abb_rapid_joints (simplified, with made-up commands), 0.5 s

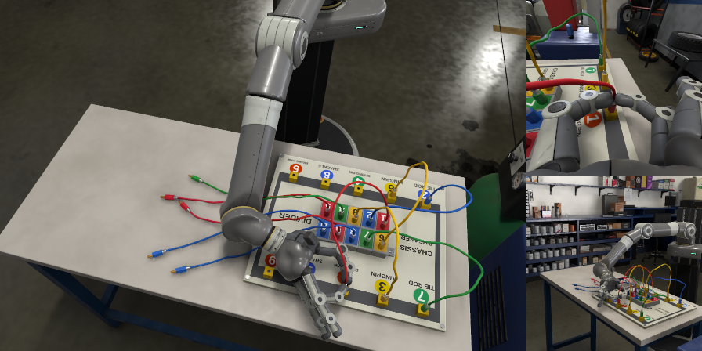R joints 33 82 5 48 54 83 -63, 844 -164 70, 62 73 -28, 76 -64 3, 0, tips 0 -13 157, 30 108 169, 0 10 159, -30 107 171. Torso joints 810. Base. Camera 1084 -406 919, -55 12 -83, 22 98 0
MoveAbsJ [33.1,82.2,5.3,48.2,54.2,82.9,-62.7], v10, fine, tool0;
g_MoveTo 0.5;
Set_thumb [0.0,-13.4,156.7];
Set_index [30.3,108.5,169.3];
Set_middle [0.0,10.3,159.4];
Set_ring [-30.3,106.5,171.2];
Set_torso [810.2];
Set_base [0.0,0.0,0.0];

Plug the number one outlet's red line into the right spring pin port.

MoveAbsJ [33.1,83.4,5.3,47.6,54.0,82.5,-62.8], v30, fine, tool0;
g_MoveTo 0.0;
Set_thumb [0.0,0.8,148.2];
Set_index [30.3,99.3,174.9];
Set_middle [0.0,-13.8,143.4];
Set_ring [-30.3,108.7,169.7];
Set_torso [809.0];
